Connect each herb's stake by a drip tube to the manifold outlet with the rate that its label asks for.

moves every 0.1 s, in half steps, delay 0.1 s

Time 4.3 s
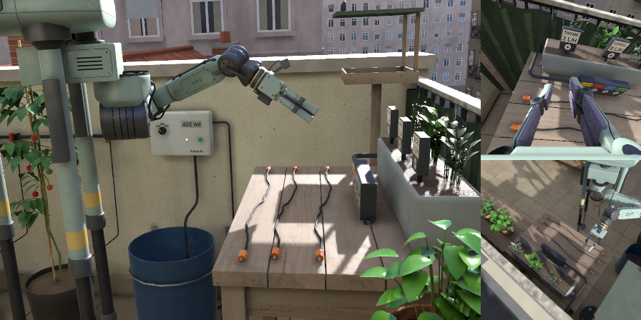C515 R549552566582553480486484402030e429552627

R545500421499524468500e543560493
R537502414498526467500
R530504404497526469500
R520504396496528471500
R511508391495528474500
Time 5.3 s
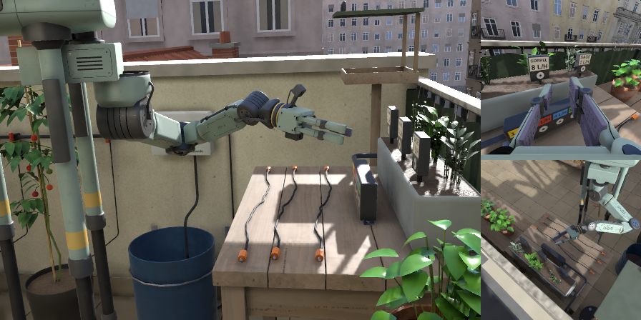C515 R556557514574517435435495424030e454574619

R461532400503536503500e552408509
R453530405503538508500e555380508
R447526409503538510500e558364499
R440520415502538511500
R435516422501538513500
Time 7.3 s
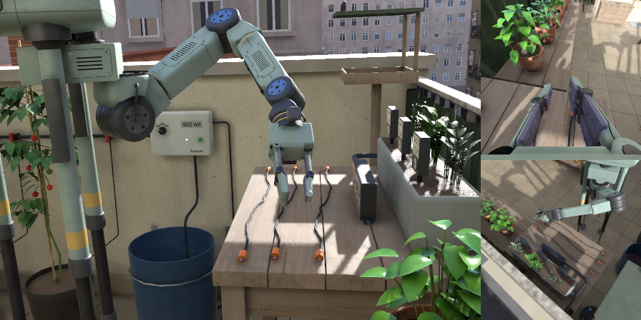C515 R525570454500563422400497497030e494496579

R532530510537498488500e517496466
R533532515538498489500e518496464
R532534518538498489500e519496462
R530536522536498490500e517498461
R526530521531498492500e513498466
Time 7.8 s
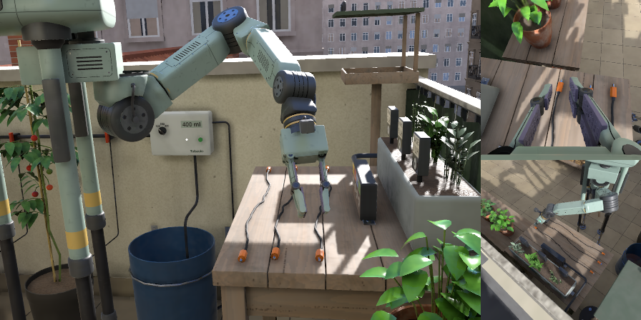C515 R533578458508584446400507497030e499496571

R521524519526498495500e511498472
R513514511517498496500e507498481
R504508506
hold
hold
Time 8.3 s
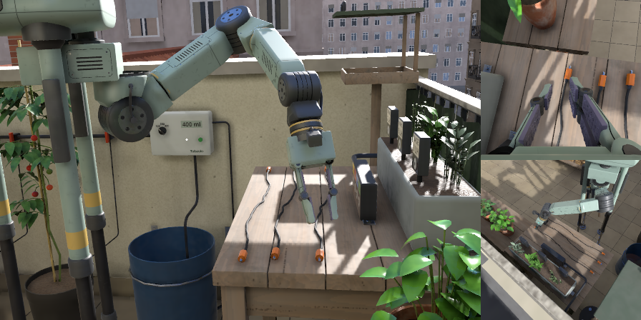C515 R536582460511590458401510497030e501496567

R499500497502500501500
R497508490512506502500e517512479
R496516483523514502500e535532460
R493524478530520505500e548550446
R494526476532520506500e550558436
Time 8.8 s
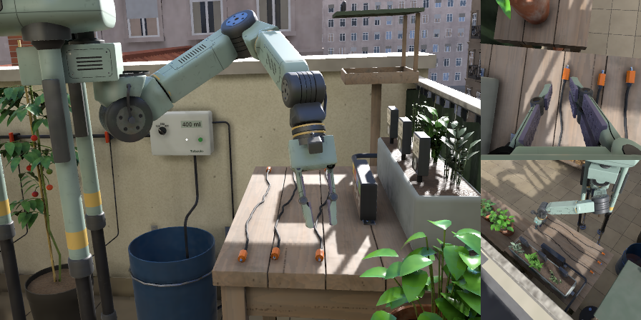C515 R535584458506595469401508507030e507502560

R494530476532520506500e546562430
R493536478528518506500e537558431
R496540483519512505500e527552450
R497536490510506502470e518538470
R500522496504502500500
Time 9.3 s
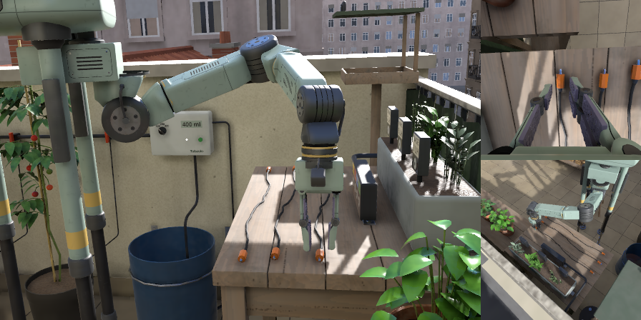C515 R534593453498599489402500520030e516516546

hold
hold
hold
hold
hold
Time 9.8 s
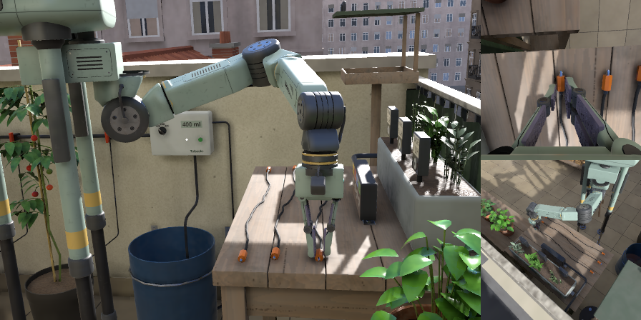C515 R534594452498599490402500521014e516516545

hold
R501480498494492498500
R503460499488484493500e493492529
R504446500482476491500e492496544
R509442499480472490500e495506547
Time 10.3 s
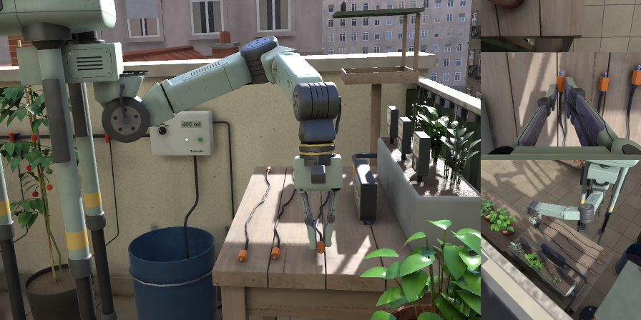C515 R534588452504598483401505510013e515515551

R513440499480470490500e495508547
R515442499478470490500e489498545
R517446500476472491500e486490544
R519448501476472491500e488500543
R523452500475474493500e494516538
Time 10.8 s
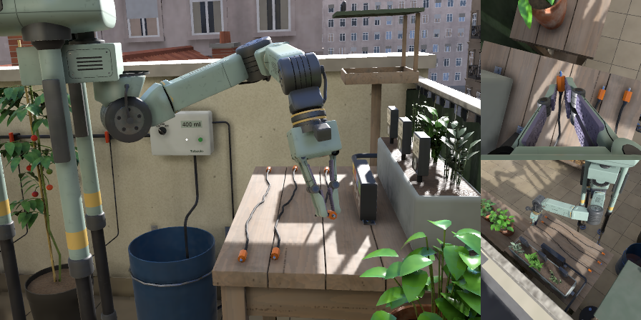C515 R538573452519592467402513483013e512515562

R525454501475472493500e494518538
R526456504476472495500e489502534
R526456505476470495500
R527458508478470496500
R525462512482468497500
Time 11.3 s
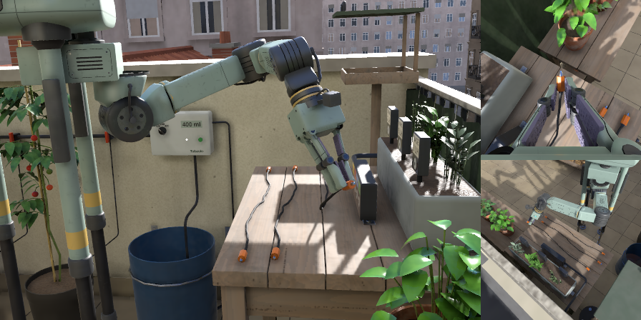C515 R545561453534583455411512455013e509515570

R528466517485464501500
R526468521487464501500e494498511
R526472523489464502500e502514507
R524478526492462503500e501506503
R524482528495462502500e497488497
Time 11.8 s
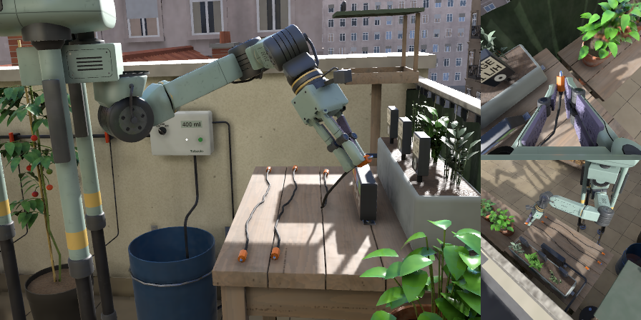C515 R552553459547578459430504428013e508515573

R524484528497464503500e500492496
R524486533497462503500e505506493
R524490533497462503500e505504493
R523494536499462504500
R522496538500462504500
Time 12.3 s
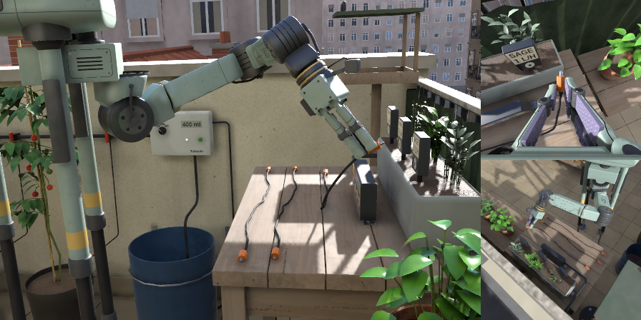C515 R557550466555578472455500411013e508515572

R521500540500464504500e504500491
R520504538501466503500e511516489
R516508532503472503500e510514491
R510506523503480503500
R505502515
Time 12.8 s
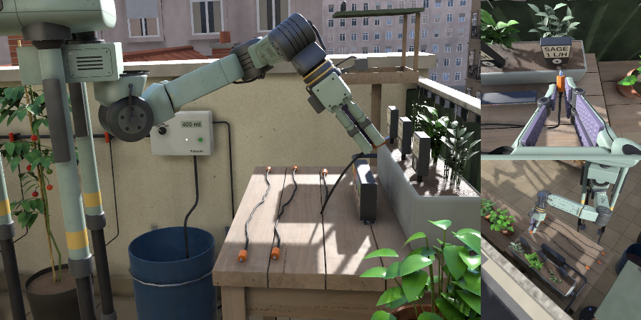C515 R562551476558581490483500401013e509515570

R502502505502496501500
hold
R498500499
R500500500499500502500
R504506500501500513500
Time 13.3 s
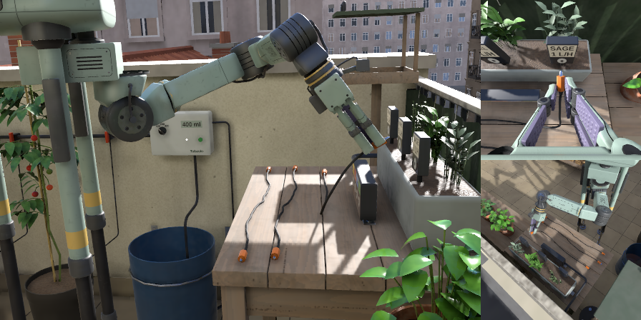C515 R562551477558581492485500401013e509514570

R510512497503500525500
R513518494505500532500
R515520495506500534500
R517518496505500536500
R521518495505500536500
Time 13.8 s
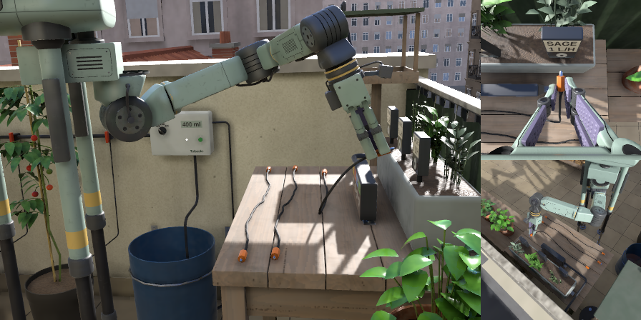C515 R565555476533594495485500401013e513517561

R526520495505500536500
R530518494505500532500
R530512494503500520500
R530506494503500510500
R526502495
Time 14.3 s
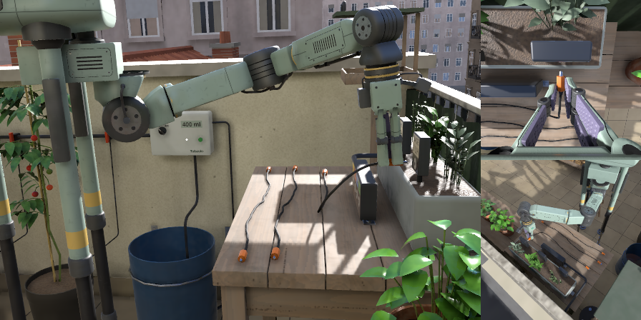C515 R573559475510599499485500401013e517520548

R521500495
R518500498
R518500498
R518500498
R513500499
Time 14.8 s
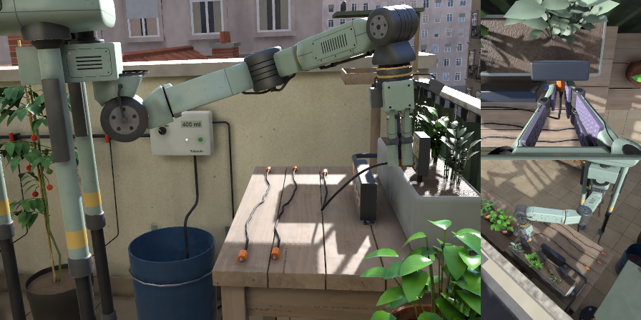C515 R576559474508600499485501401013e518520544

R506500500
R501502503
R499500502
hold
hold
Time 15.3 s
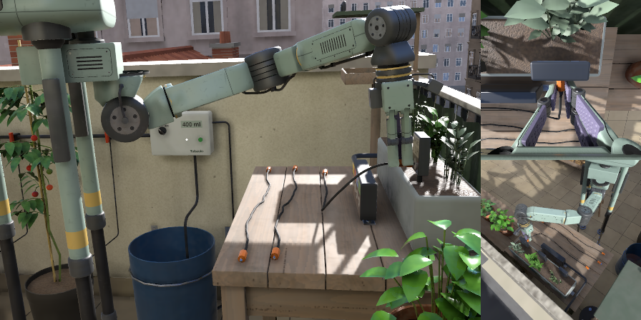C515 R576559474510599499485500401013e517520545

R502500501500500500510
hold
hold
hold
R498500499
hold
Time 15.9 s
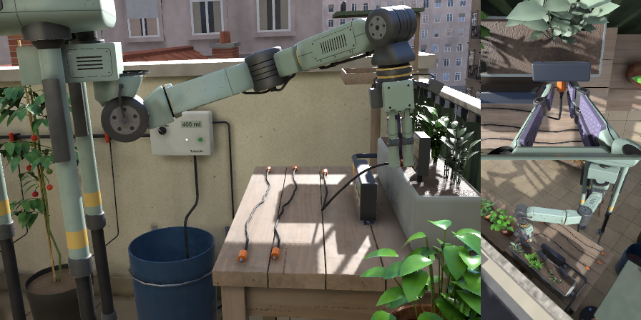C515 R576559474510599499485500401023e517520545

R498502499
R498508499
R498512499500500500477
R500508500
R502502501
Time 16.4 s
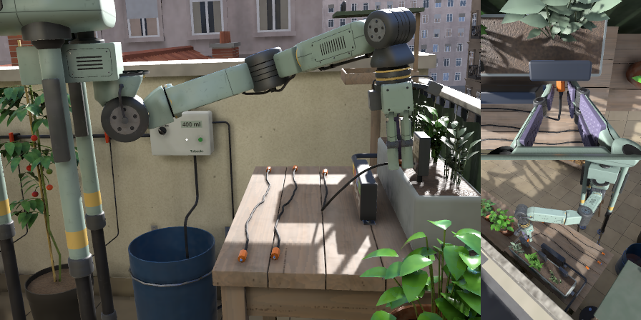C515 R576561474510599499485500401019e518521546

hold
hold
hold
hold
R511498498499500497500
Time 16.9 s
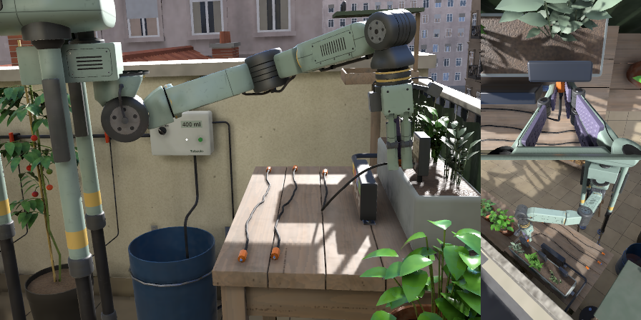C515 R576561474510600499485500401013e518521546

R520498497
R532498495498500493500
R538500495498500489500
R538500495
R531500497
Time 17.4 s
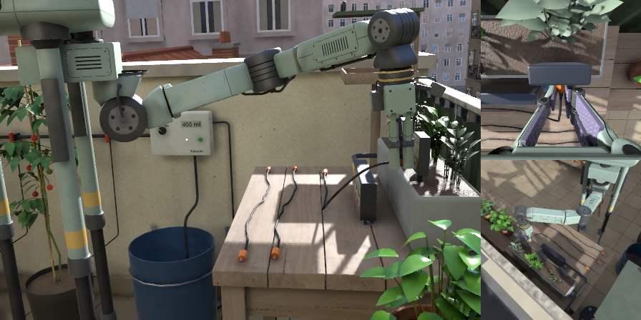C515 R577561474510600499484501401013e518521543

R516500497498498495500
R506498500497498497500
R500498500
R496498500498500499500
R496498500500500500500
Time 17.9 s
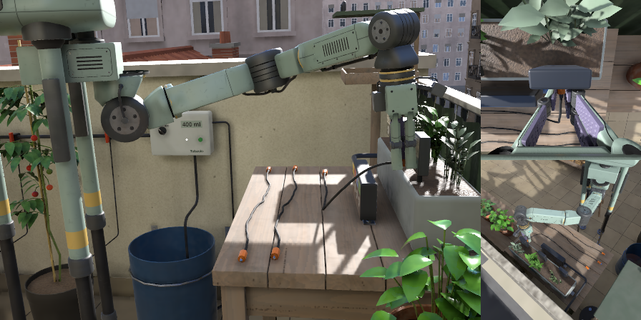C515 R577561474511599498485500401013e518521545

hold
hold
R497498501500500500517
hold
hold
R500494500500498500500
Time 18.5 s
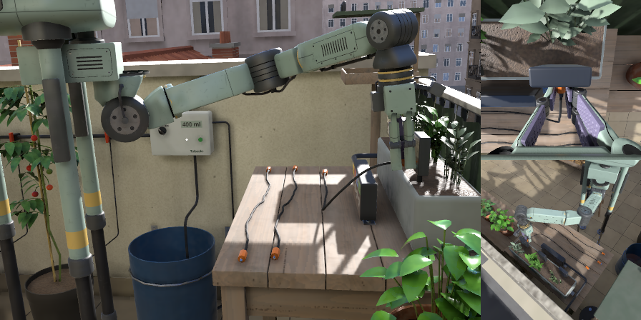C515 R577561474511599498484500401023e518521545

R494474504499498491500
R486454510496496481500
R478448519492492471500
R474458529489488466500e477480583
R474470541489482466500e472486590
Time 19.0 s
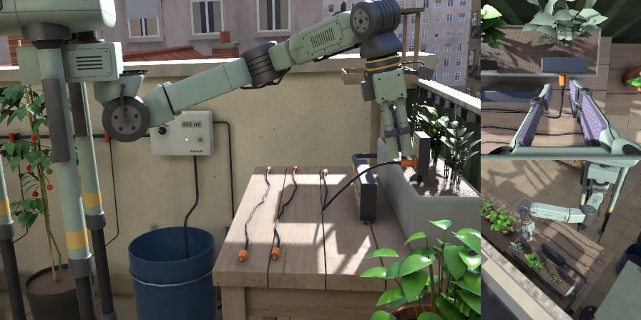C515 R574552476526597495489498401030e514516558

R475480550489478468500
R484490560489474472500
R491500569490472477500
R496508578491470479500
R499514583492466482500
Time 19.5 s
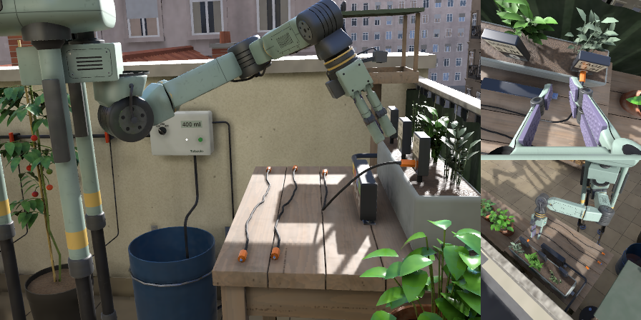C515 R569549491551586496509490401030e505514579

R501518588491464484500
R500522590490464488500
R495528592493464491500
R491534593494462493500
R488538594496460494500
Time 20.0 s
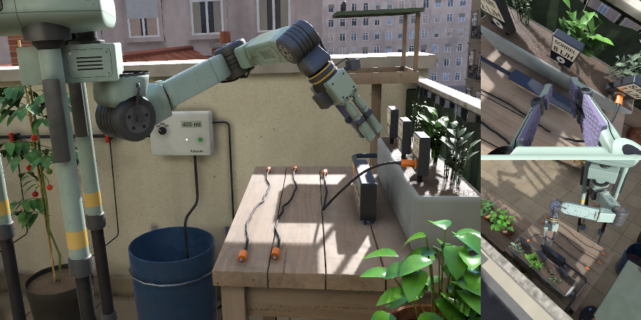C515 R568555515562578508538479410030e495516594

R486540593497460497500
R482544592500460500500e475516533
R478546592499460502500e475520531
R476550596500460506500
R477550600496460509500
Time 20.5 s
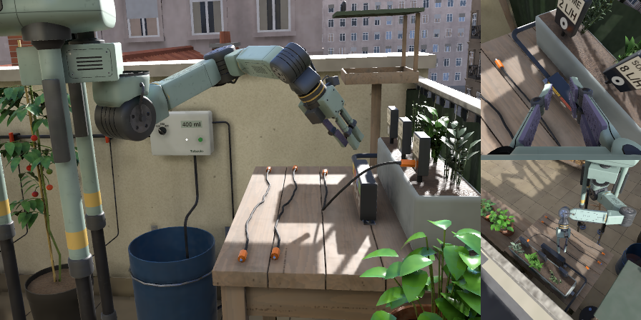C515 R563566539557578527566476429030e487521604

R479550599495462513500
R479548599492464516500
R482544594490468520500
R483540584490472520500
R488530566493476519500
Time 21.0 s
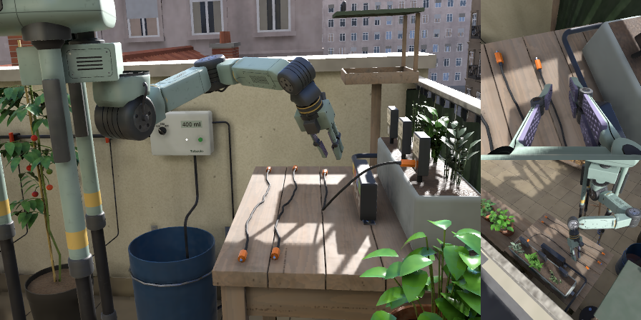C515 R558578564535586537588483455030e478527612

R491520546495484513500
R495510524497492507500
hold
R500500500
hold
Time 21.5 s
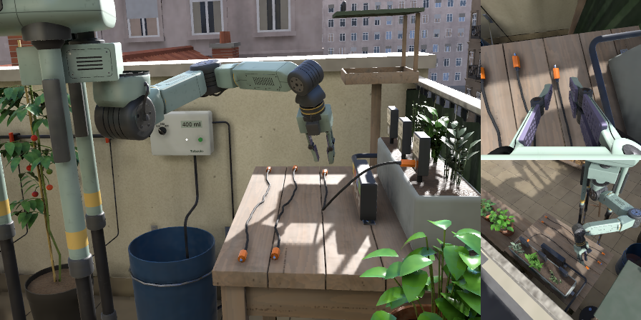C515 R556582572524590536593489464030e477529613

R501502503499500502500
R503508508491496507500
R505518515480492514500
R507526522472490517500
R508530524471488519500
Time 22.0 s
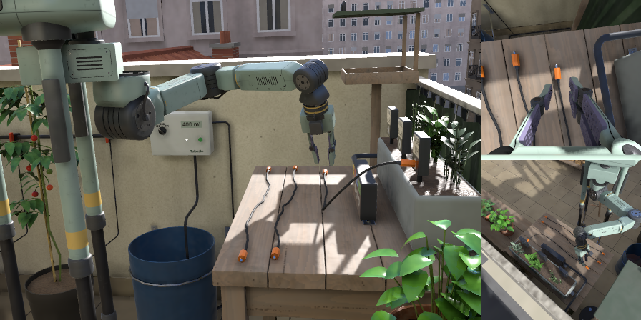C515 R557585574515595526595493470030e477533614

R506534524474488518500
R507540522477490517500
R504538517485494511500
R503532508494498504470
R501518503
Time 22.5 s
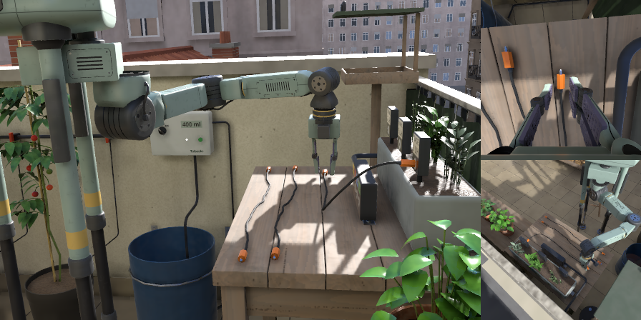C515 R559594579502599510597500477030e477540614

R499508502500500500500
R499500502
hold
hold
hold
